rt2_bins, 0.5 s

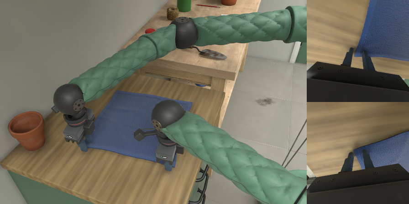R 1034 -259 34, -6 -7 -100, -64 -77 9, 28. L 812 -75 34, -5 -7 -100, -64 -77 9, 28. Camera 1046 425 733, -27 -72 -64, -92 38 -4

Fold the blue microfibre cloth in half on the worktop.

0 123 122 127 127 128 128 217 123 122 127 128 129 128 223
